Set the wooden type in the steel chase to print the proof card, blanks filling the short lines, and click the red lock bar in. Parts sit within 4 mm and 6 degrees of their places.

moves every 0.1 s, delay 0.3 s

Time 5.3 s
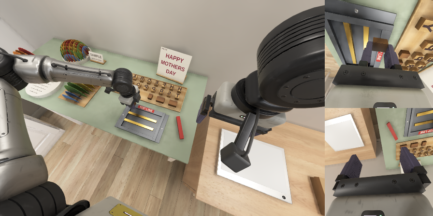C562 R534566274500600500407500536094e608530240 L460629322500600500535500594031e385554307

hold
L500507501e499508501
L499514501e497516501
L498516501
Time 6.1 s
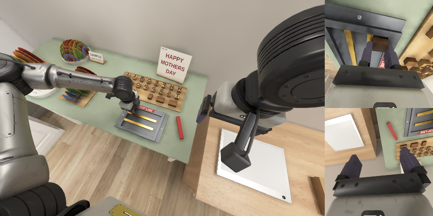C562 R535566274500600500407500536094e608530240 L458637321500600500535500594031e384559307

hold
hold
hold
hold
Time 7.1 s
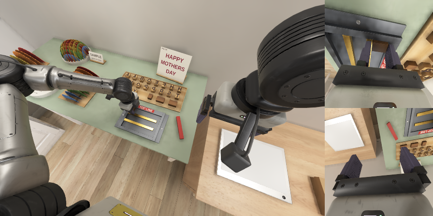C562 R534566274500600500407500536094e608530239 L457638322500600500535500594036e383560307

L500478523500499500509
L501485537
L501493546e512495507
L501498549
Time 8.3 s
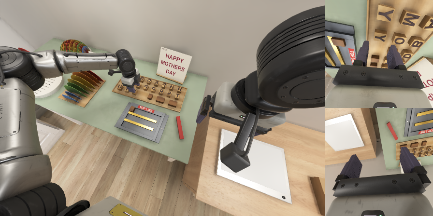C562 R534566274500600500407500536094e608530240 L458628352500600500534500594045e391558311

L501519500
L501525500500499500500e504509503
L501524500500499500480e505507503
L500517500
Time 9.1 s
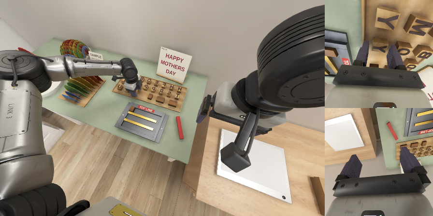C562 R535566274500600500407500536094e608530240 L458638352500600500533500594039e393562313

hold
hold
L500500500500500500493
L500500500500500500504
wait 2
L500489499
L500479497
L502472486
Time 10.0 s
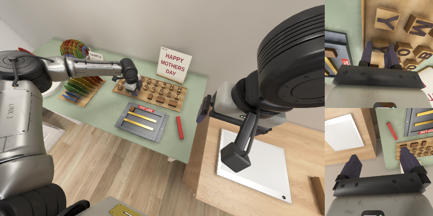C562 R534566274500600500407500536094e608530240 L458638352500600500533500594031e393562313

L505474472500501500500
L509483458e490487493
L510493449e491491494
L511501445e496496497
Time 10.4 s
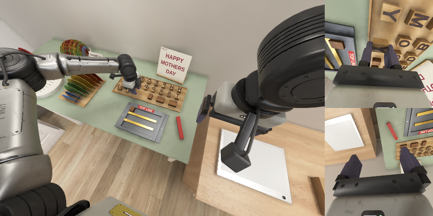C562 R534566274500600500407500536094e608530239 L459629346500600501534499594031e390557310

L510505449e498500499
L507510462e501503501
L504513477e502504502
L502510490
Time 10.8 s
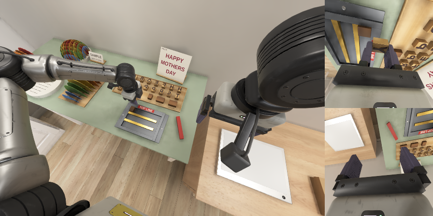C562 R535566274500600500407500536094e608530240 L463628325500600501534499594031e388555309

hold
hold
hold
L500507500500501500500
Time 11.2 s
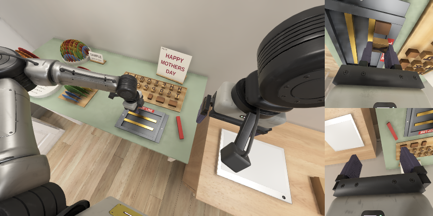C562 R535566274500600500407500536094e608530240 L464631319500600500534500594031e388556309

L500515500
L500517500
L499513501
L497507502
L496504502500500500510
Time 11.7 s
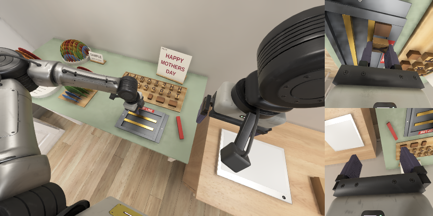C562 R534566274500600500407500536094e608530239 L464635319500600500535500594031e389559310

L497502501500500500505
hold
hold
hold
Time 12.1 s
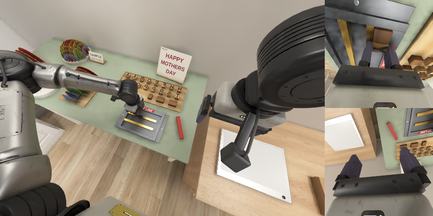C562 R534566274500600500407500536094e608530240 L463638319500600500535500594031e389560310

hold
hold
hold
L500490500
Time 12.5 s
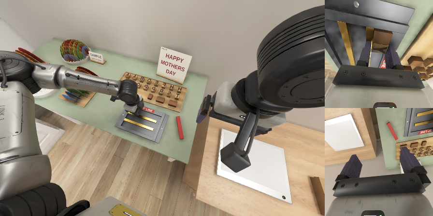C562 R534566274500600500407500536094e608530239 L463638319500600500535500594036e388560310

L501480502
L507475511
L514476522500500500509
L522484533e523489510
L527492541500499500500
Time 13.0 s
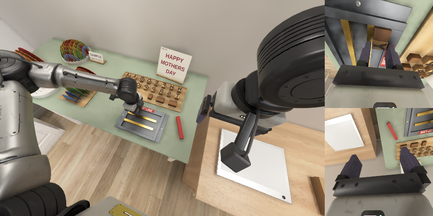C562 R534566274500600500407500536094e608530240 L463633320500600500535500594036e388557310

L529498545
L529499545
L529500543e538505513
L527500540e538504511
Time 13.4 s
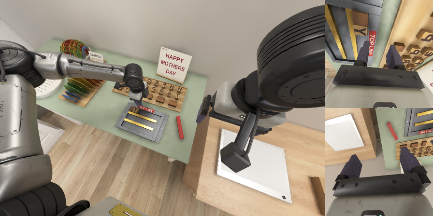C562 R534566274500600500407500536094e608530239 L473627334500600500534500594045e400555315

L521501532e529503507
L514501522
L506501511
hold
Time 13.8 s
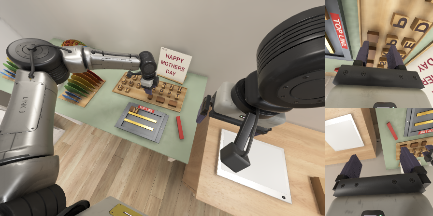C562 R535566274500600500407500536094e608530239 L484627352500600500534500594045e415557319

L500500500
hold
L500501500
L500510500500499500500
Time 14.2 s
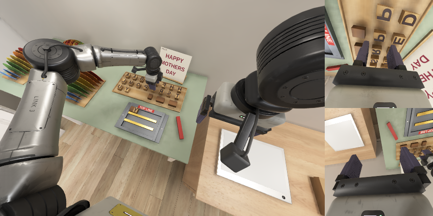C562 R534567274500600500407500536094e608530240 L487627356500600500534500594045e418558320

L500520500
L501525500500499500500
L501523500500498500480
L500516500
L499509500
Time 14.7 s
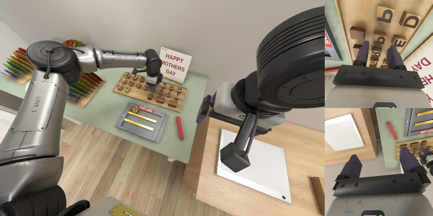C562 R534567274500600500407500536094e608530240 L487633356500600500533500594045e419562320

hold
hold
hold
hold
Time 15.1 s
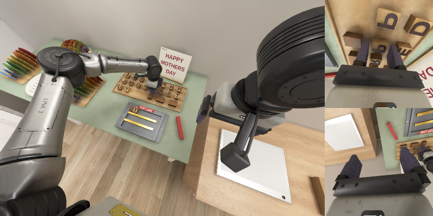C562 R535567274500600500407500536094e608530240 L487639356500600500532500595036e419564320

hold
L500500500500500500493
L500500500500500500504
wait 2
L500490500
L499480498e496485498
L495473489
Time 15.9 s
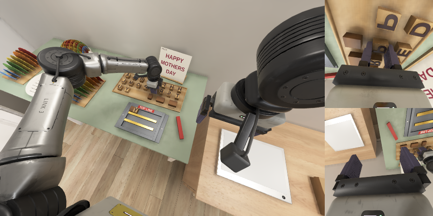C562 R535567274500600500407500536094e608530240 L487639356500600500532500595031e419564320

L490473477500501500500
L485481463
L480491454
L478498450499501500500e467492489
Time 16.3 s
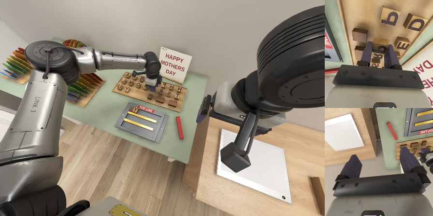C562 R535566274500600500407500536094e608530239 L484628349500600501532499595031e414557319

L478500449e471493489
L480503451499501500500e474497490
L481506455500502500500e478501491
L486510467
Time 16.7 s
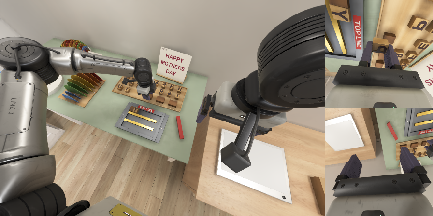C562 R535566274500600500407500536094e608530239 L476626332500600501533499594031e401554315

L492513480
L497509492
hold
hold
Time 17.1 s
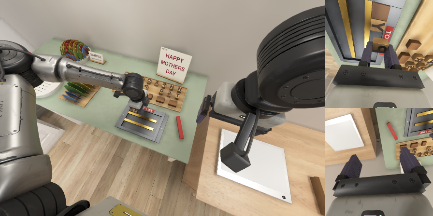C562 R534566274500600500407500536094e608530240 L470630317500600501535499594031e394555312

L499508500
L499516500499500501500
L499517500
L499513500500500500500
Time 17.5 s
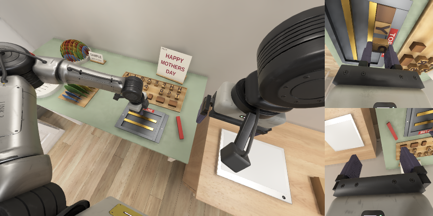C562 R534566274500600500407500536094e608530239 L470632317500600501535499594031e394556312

L497508501
L496504502500500500510
L497501501500500500505
hold
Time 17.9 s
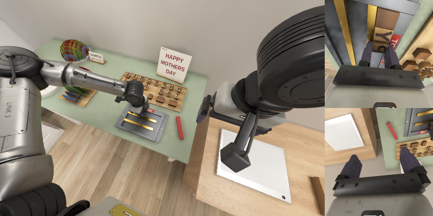C562 R535566274500600500407500536094e608530239 L469638317500600500535500594031e395559313

hold
hold
hold
hold
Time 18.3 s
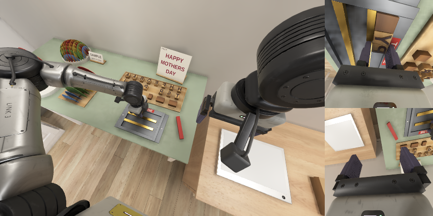C562 R534566274500600500407500536094e608530240 L469638317500600500535500594036e394559313

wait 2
L500491501
L500481503
L501475513
L503477524500500500509e502487499
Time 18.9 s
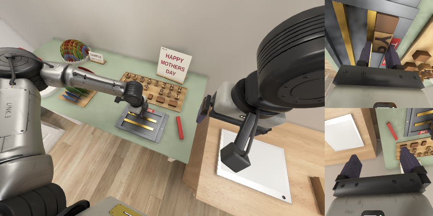C562 R535566274500600500407500536094e608530240 L469638317500600500535500594036e394559312

L506484539e510491503
L507492548e515497506
L508498553500499500500e518502508
L507500553e521504509
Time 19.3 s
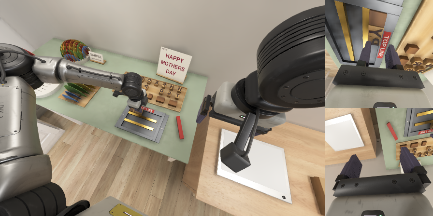C562 R534566274500600500407500536094e608530240 L470629324500600500535500594036e394554312

L507501551e522506509
L507501547e523508509
L505500537e520504507
L503501526e515504505
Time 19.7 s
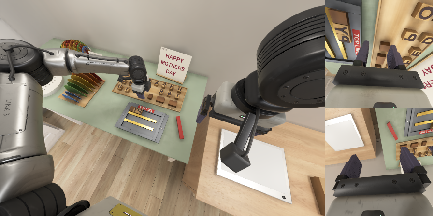C562 R534566274500600500407500536094e608530240 L473628349500600499534501594045e403556316

L502501514
hold
hold
hold
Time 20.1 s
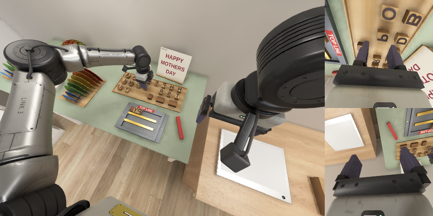C562 R535566274500600500407500536094e608530239 L475627360500600500534500594045e409558318

L500510499
L500519499
L500525499
L500523500500501500480
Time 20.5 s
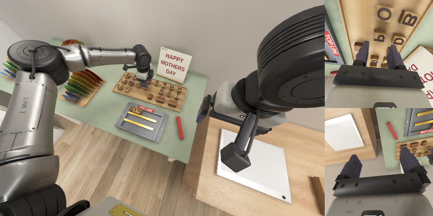C562 R534566274500600500407500536094e608530239 L475630360500600500534500594045e409558318

L500517500
L500509500
hold
hold
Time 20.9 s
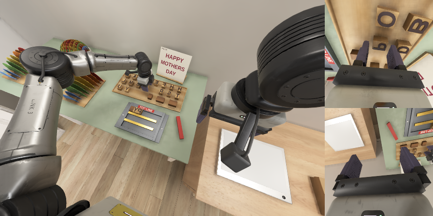C562 R535566274500600500407500536094e608530240 L475638360500600500535500594045e410563319

hold
hold
hold
L500500500500500500493
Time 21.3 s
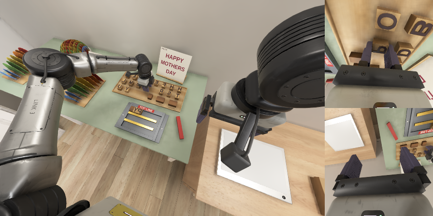C562 R535566274500600500407500536094e608530240 L475639360500600500535500594031e411564319

L500500500500500500504
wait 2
L500489500e499491499
L500479497
L500472486
R500500500 L500475471
L501483456
L501493447e484488493
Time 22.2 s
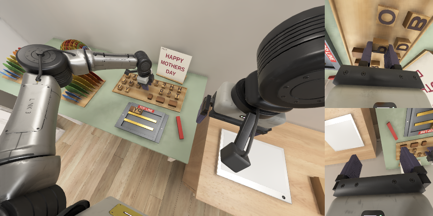C562 R535566274500600500407500536094e608530239 L475632358500600500535500594031e408559318

L502498443e487491494
L502500443e489493495
L501503445e493498497
L501505449e495498498
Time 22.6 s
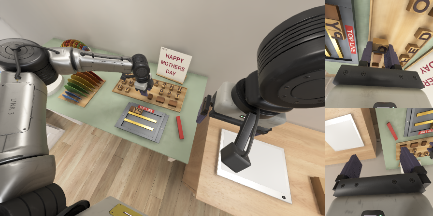C562 R535566274500600500407500536094e608530239 L475627338500600501535499594031e401554315

L501510462
L501513477
L501510490
hold
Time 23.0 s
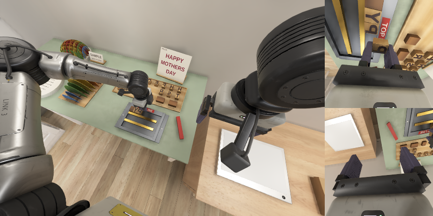C562 R535566274500600500407500536094e608530240 L476629317500600500535500594031e399553314

hold
hold
L499508500
L499515500
L499516500
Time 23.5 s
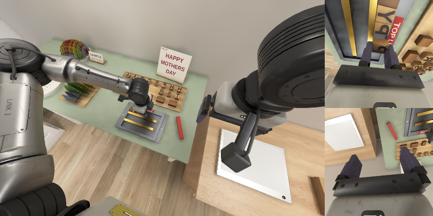C562 R535566274500600500407500536094e608530239 L476631315500600500535500594031e400555314

L499512500
L497508501
L496504502500500500510
L497502501500500500505
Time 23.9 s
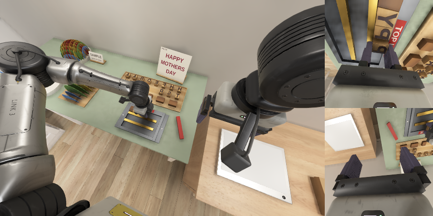C562 R535566274500600500407500536094e608530239 L475637315500600500535500594031e401558315

hold
L499500500
hold
hold
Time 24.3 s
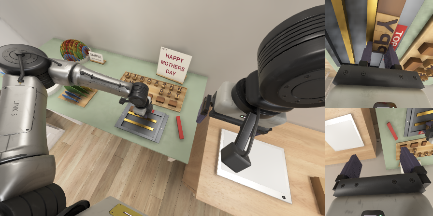C562 R535566274500600500407500536094e608530239 L474639315500600500535500594041e400559315

hold
hold
hold
L500490501
L499480503
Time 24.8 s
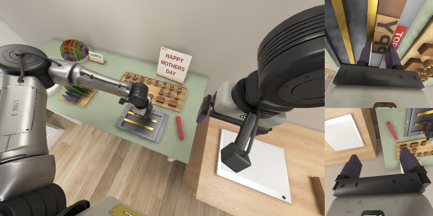C562 R535566274500600500407500536094e608530239 L474638315500600500535500594036e400559315

L496474514e493486495
L491476527500500500509e491488494
L488484540e491494495
L485493548e494500497
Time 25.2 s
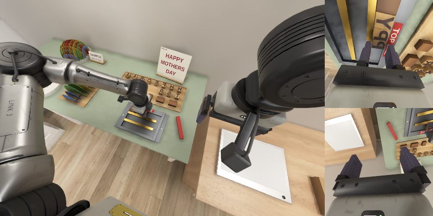C562 R535566274500600500407500536094e608530240 L473630319500600500535500594036e398556314

L484498553e497503499
L484500554e501504501
L484500554501499500500
L484500554
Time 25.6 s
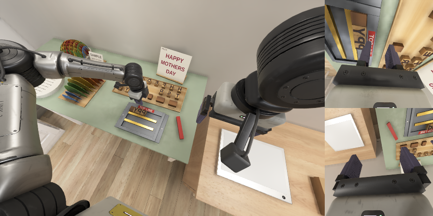C562 R535566274500600500407500536094e608530239 L468627336500600500535500594044e395554312

L485500553
L485501553
L485501552e520507509
L486501548
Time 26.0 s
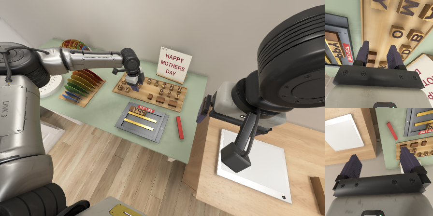C562 R535566274500600500407500536094e608530239 L461627359500600500534500594045e397557314

L489500538
L492501526
L496501513
hold
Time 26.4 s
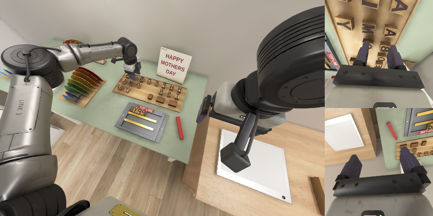C562 R535566274500600500407500536094e608530239 L456627378500600500534500594045e405561317

hold
hold
L501510501
L501520501
